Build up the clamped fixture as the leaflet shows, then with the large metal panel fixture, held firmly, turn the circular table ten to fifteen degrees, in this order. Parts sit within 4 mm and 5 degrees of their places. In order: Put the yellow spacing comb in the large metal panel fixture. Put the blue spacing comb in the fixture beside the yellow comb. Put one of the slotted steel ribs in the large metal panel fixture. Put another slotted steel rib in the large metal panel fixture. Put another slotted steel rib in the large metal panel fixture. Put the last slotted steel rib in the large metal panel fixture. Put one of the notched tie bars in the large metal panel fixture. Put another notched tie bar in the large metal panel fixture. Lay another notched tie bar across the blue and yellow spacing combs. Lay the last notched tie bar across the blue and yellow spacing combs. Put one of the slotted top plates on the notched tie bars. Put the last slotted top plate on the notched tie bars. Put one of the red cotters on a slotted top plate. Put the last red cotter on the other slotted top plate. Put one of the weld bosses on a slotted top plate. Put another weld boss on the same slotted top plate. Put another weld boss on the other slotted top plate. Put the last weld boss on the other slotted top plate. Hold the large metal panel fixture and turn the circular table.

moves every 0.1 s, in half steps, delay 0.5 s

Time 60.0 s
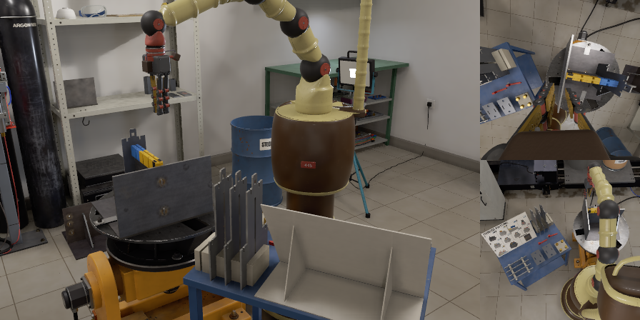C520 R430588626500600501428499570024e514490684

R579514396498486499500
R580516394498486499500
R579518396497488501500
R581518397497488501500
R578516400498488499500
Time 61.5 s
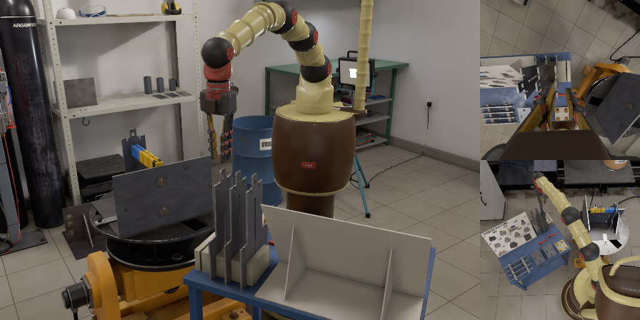C520 R483603550500600500411500546024e533513642

hold
hold
hold
R501496503
hold
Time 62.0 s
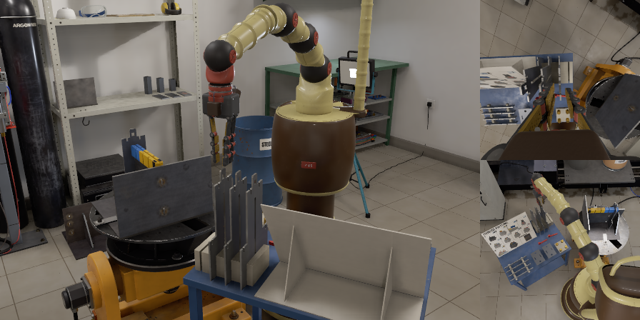C520 R484604549500600500411500546024e533515641

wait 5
R502506504
R504514505
R505526503
R503530502
R503536502
R502534504500500500500
R502524504
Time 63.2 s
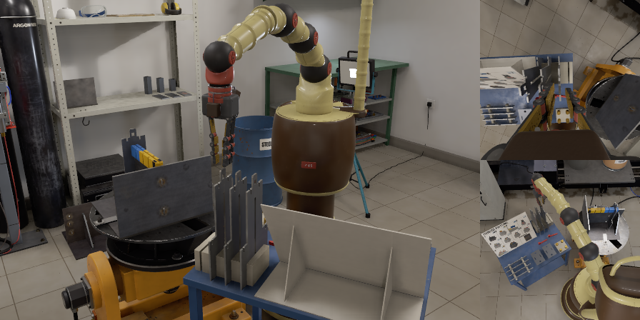C520 R484605549500600500411500546024e533515641

R501514503
hold
R502500504
R503496502500500500476
hold
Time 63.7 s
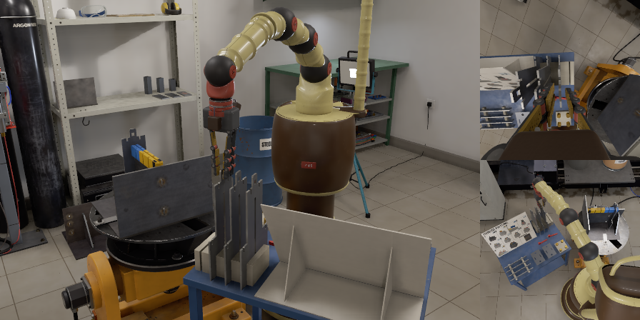C520 R484615549500600500411500546024e533518640

hold
hold
hold
hold
hold
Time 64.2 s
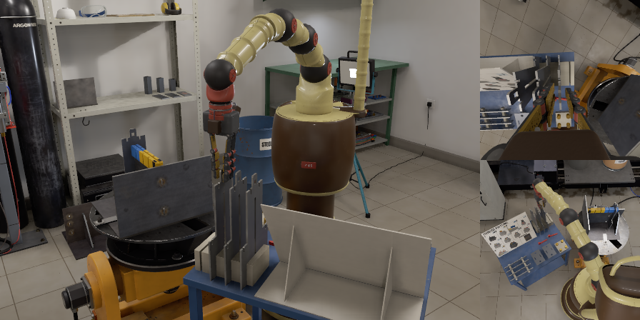C520 R484616549500600500411500546024e532519639

hold
hold
hold
hold
R502486504
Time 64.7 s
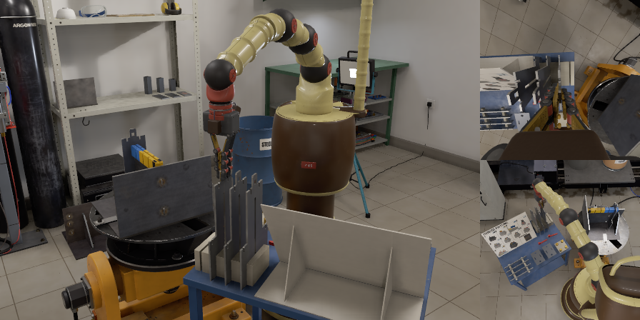C520 R484616549500600500411500546005e532519639

R502476504
R502466504
R503458502
R502462501
R502468501
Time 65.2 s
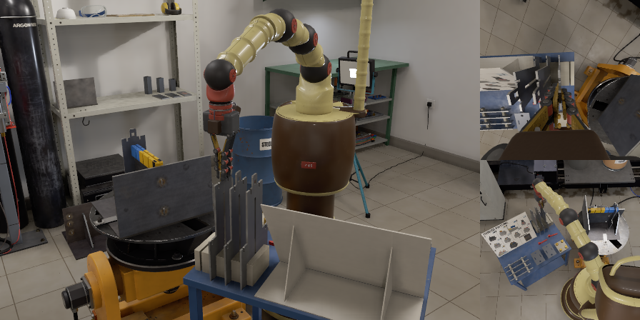C520 R484616549500600500411500546005e532519639

hold
hold
R503486502
R504480505
R504468505
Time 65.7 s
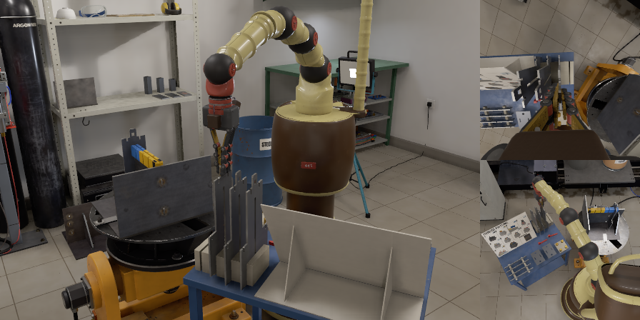C520 R484612549500600500411500546005e533517640

R502458504
R503448502
R503442502
R503438502
R501438505
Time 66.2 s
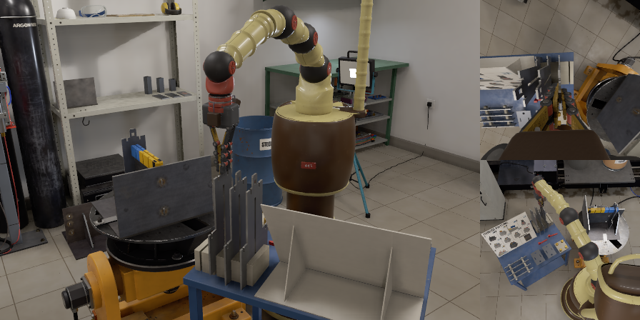C520 R484611549501600501411500546004e533517640

R493444515
R485446526
R470442543
R456436558
R444432574499502502500
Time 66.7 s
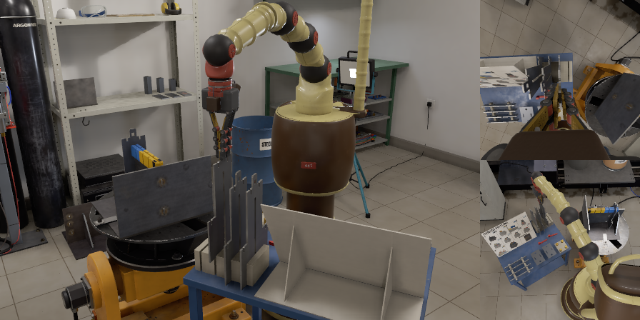C520 R484599549501600501411500546005e534514641

R436428583500506500500
R430426589502510501500
R427428591502512501500
R425430590501514503500
R423432594500516500500
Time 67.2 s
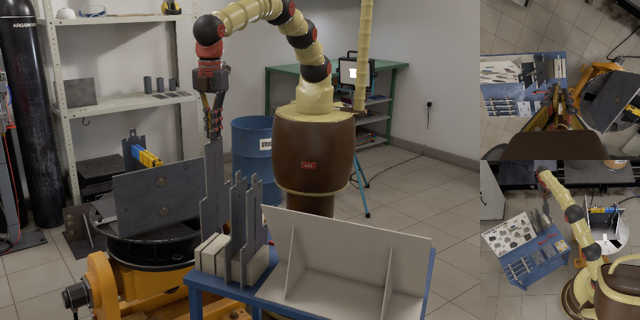C520 R476587558501600500411501546005e532506648

R422436595500516500500
R420438594499516502500
R418442593501516503500
R419448596502516501500
R421456602502516501500
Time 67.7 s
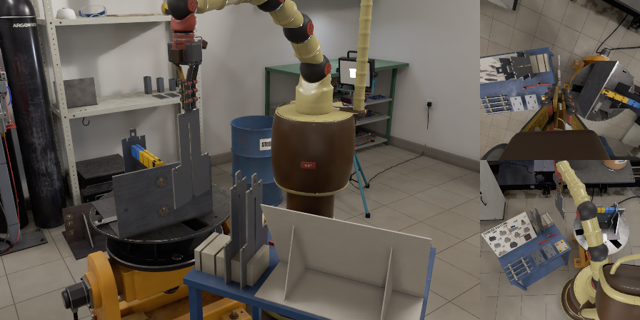C520 R457571582501600500416500555005e526496662

R423458605499516502500
R428460608499516502500
R434462614501516503500
R437468616502516501500
R442472617502516501500
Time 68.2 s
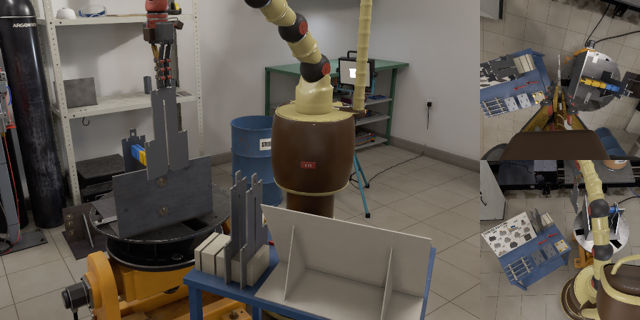C520 R434559607501600500425501566005e517493673

R446476614502516501500
R450478610501514503500
R454480603499512502500
R461482596500508500500
R467484583502506501500
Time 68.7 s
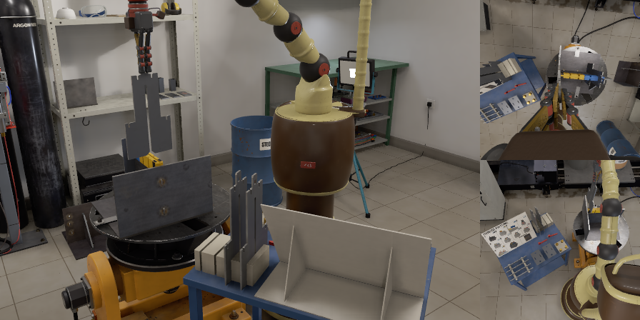C520 R415553636501600500436501577005e508492686

R471488571
R477488558501502503500
R483492548
R490500536
R495508525
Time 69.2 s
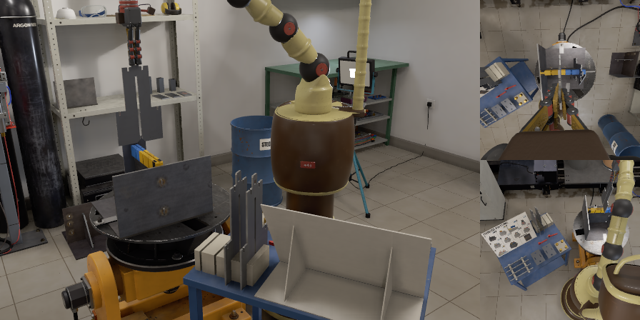C520 R402551664501600500444501583005e501493698

R499512513
R504514505
R506512501
R506504501
R505496503
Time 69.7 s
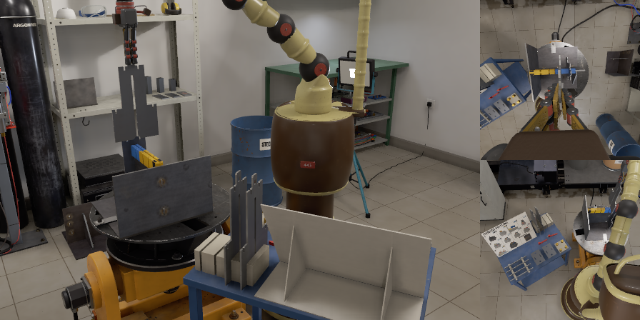C520 R396552676500600500445500584005e498495704

hold
R503488502
R503488502
hold
hold
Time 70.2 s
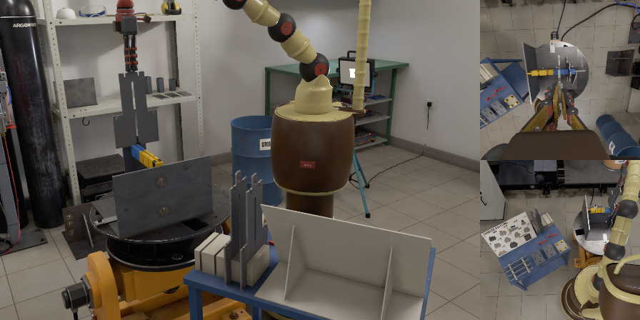C520 R395558677500600500445500584005e498495705

hold
hold
R505486503
R508486502
hold
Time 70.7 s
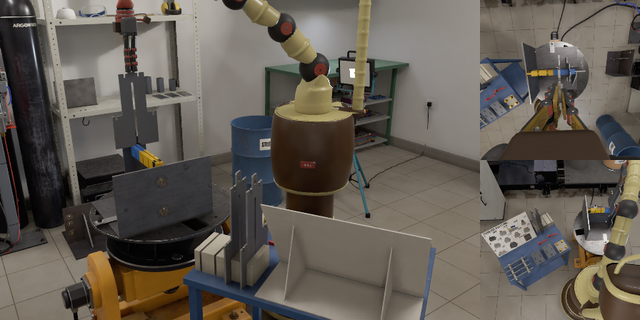C520 R395559677500600500445500584005e498495705

hold
hold
hold
hold
hold
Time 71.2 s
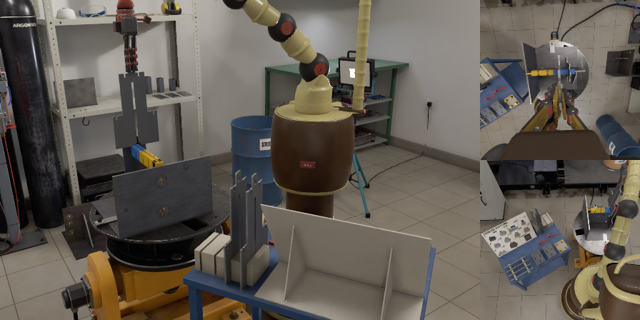C520 R396559677500600500445500584004e498494705

hold
hold
hold
hold
R505486503
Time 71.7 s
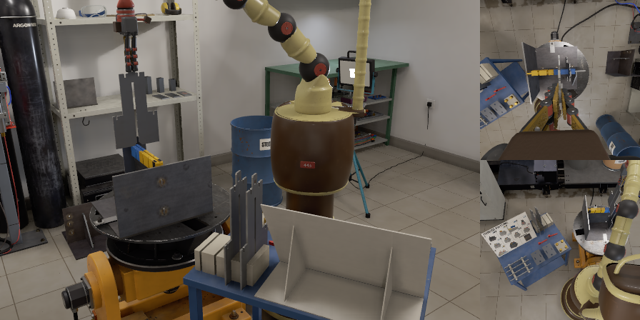C520 R396559677500600500445500584004e498494705

hold
hold
hold
hold
hold
hold
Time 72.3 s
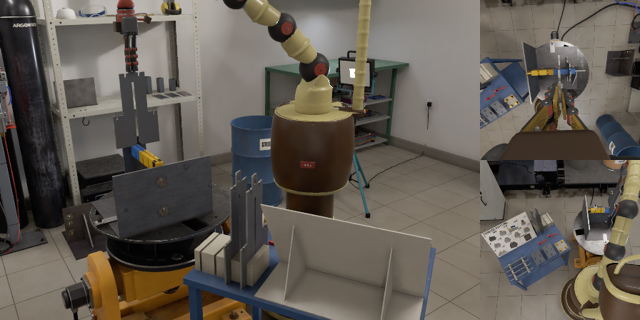C520 R396558677500600500445500584004e498494705

R503490502
R503494502
R505496503
R505496503
R504496505
R503500502
R503500502
R506498501
R505496503
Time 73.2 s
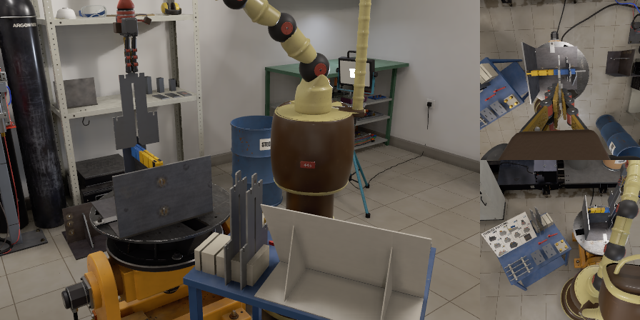C520 R396560677500600500445500584004e498494705

R505496503
R503498502
R503500502
R505498503
R505498503
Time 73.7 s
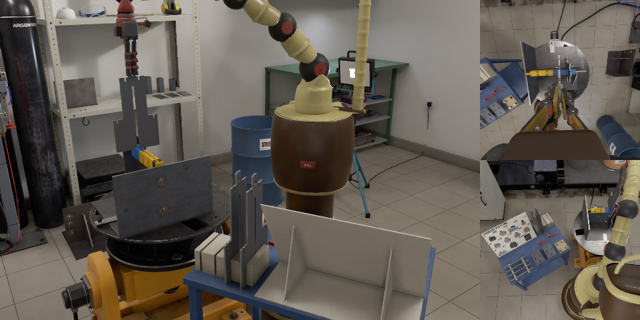C520 R396563677500600500445500584005e498494705

R505494503
hold
R504488500
hold
hold
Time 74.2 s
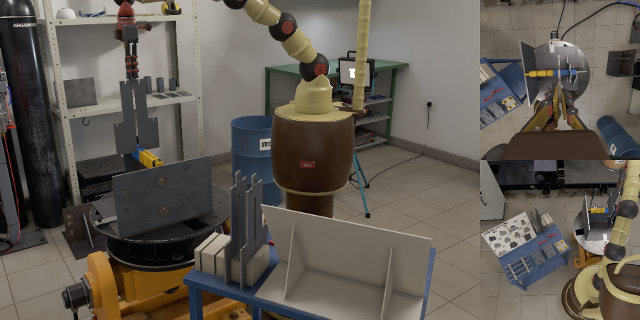C520 R395566677500600500445500584004e498494705

R503496502
R503512502
R503536502
R503554502
R503566502
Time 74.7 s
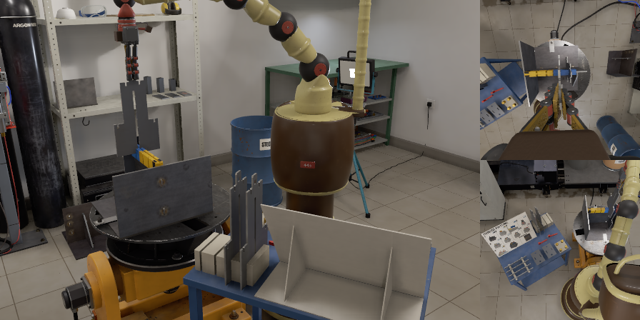C520 R396567677500600500445500584004e498494705

R503566502
R505564503
R505564503
R503564502
R503566502
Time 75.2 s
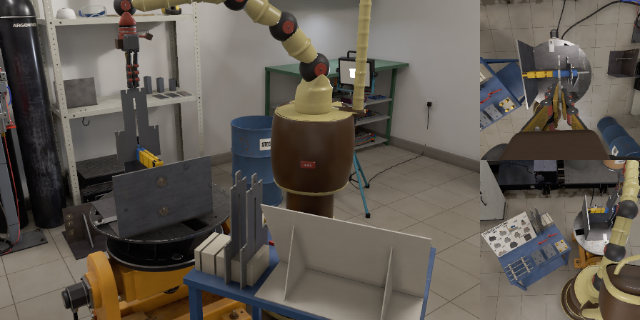C520 R396576677500600500445500584005e498496705

R503566502
R503566502
R503564502
R503560502
R503546502
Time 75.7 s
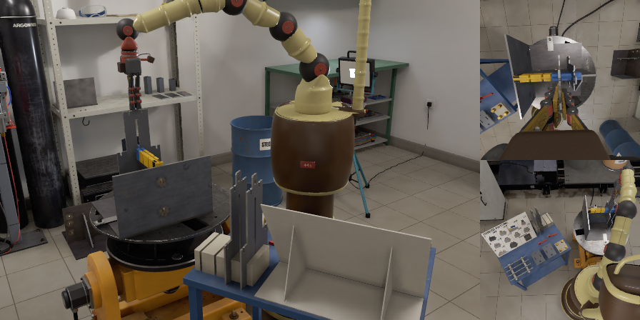C520 R396597677500600500446500584005e495500704

R503532502
R503516502
R502504501
R502496501
R503494499
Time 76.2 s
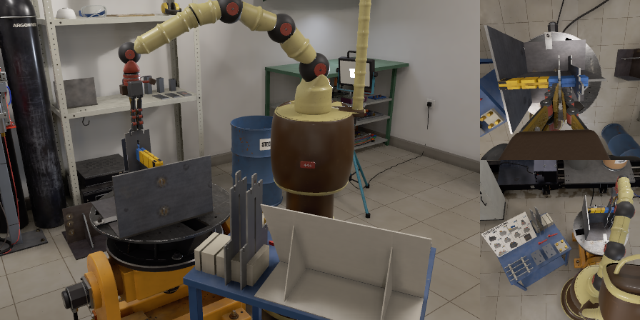C520 R396618678500600500446500584005e491508703

R503494499
hold
hold
R502488501
hold
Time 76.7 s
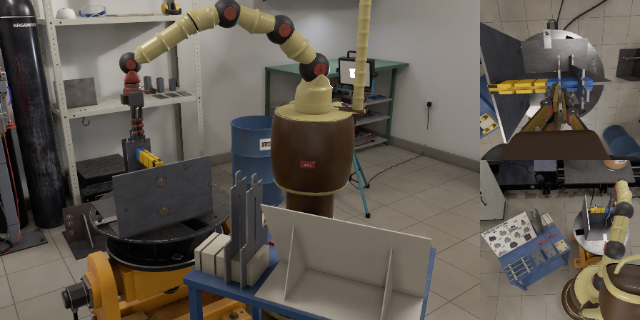C520 R396625678500600500446500584005e489511703

hold
hold
R502496501500500500518
hold
hold
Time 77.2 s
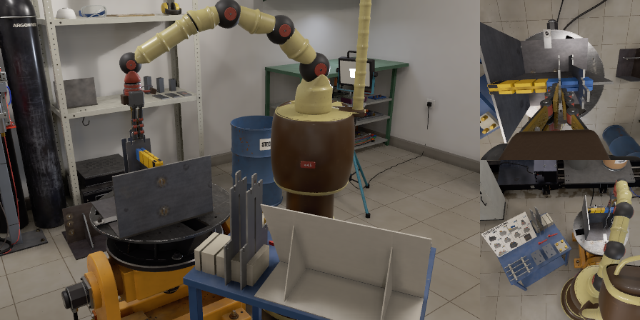C520 R396625677500600500446500584004e489511702

hold
hold
hold
hold
R505498503
hold
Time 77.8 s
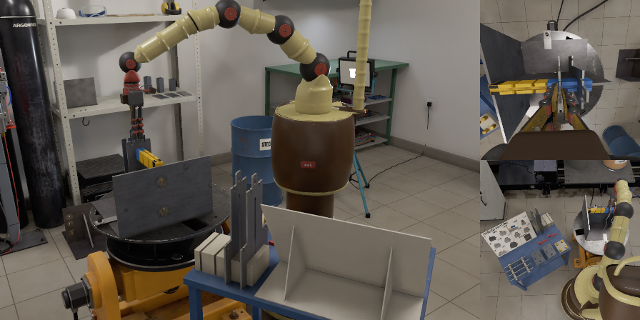C520 R395624677500600500446500584011e489512702

hold
hold
hold
hold
R502496501
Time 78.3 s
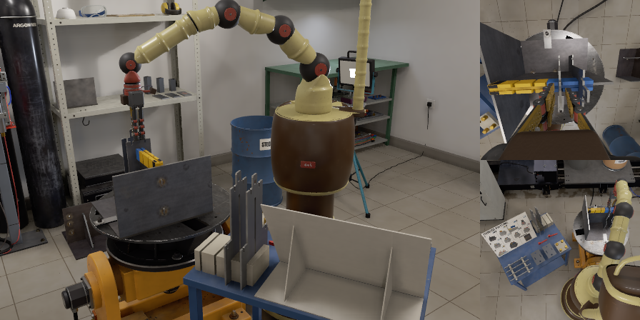C520 R396625677501600500446500584024e489512702

hold
R502496501
R502496501
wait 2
R503490502
R503480502
R503460502
R504440500
R509420493
R516406484
R532402463500498500500
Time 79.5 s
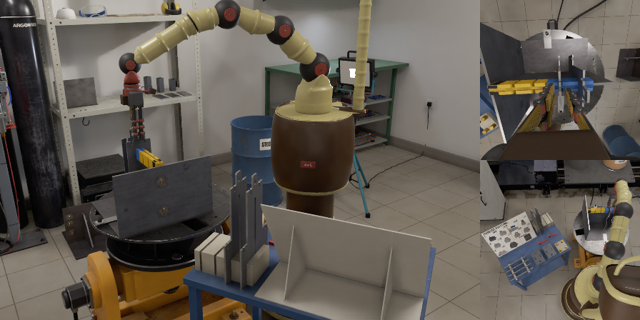C520 R396625677501600501446500584024e489512702

R548404440
R563420419500494500500
R569434408500492500500
R576452404499490497500
R577462402499488497500
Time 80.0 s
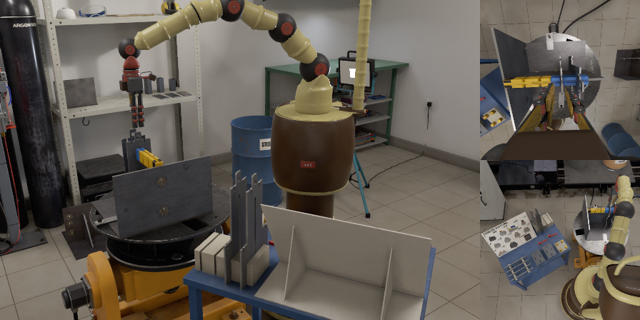C520 R397609676500600500445500584024e493504702

R578474400498486499500
R581480397498486499500
R583488396500486500500
R582496398500486500500
R582504398498486499500
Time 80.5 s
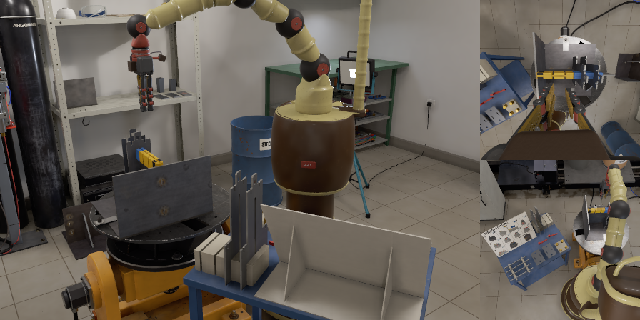C520 R412590654500600500441499581024e506493695

R583508400498486499500
R583512400498488499500
R582514398498488499500
R582514398498486499500
R581514399498486499500
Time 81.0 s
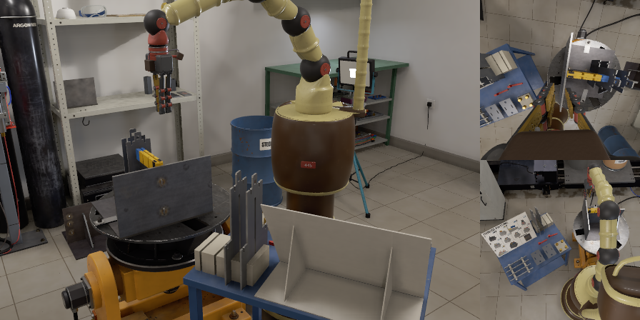C520 R433587627499600501431499572024e517489684

R581514399498486499500
R581516399498486499500
R581514397497486501500
R581516397497486501500
R581516399498488499500
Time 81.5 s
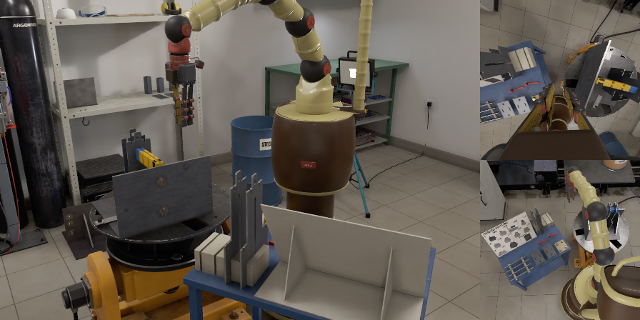C520 R454591599500600501423499563024e525491671

R579518403498488499500
R571518409498490499500
R563518421498494499500
R552516436497496501500
R542514453
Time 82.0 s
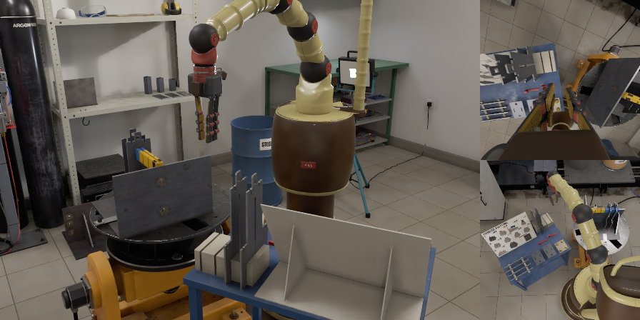C520 R474596571499600501415499553024e532499656

R527512470
R515510483
R506506494498498499500
R503500499
hold
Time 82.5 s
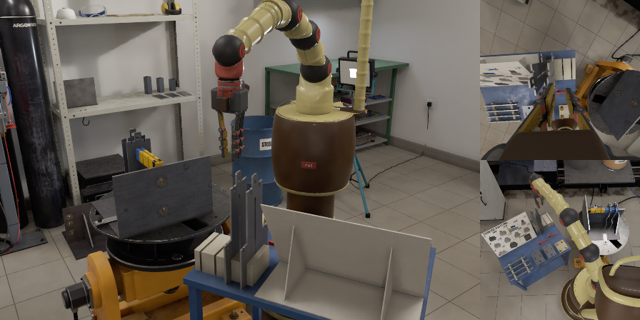C520 R491601548500600501412499547024e537512641

hold
hold
hold
R500498504
hold
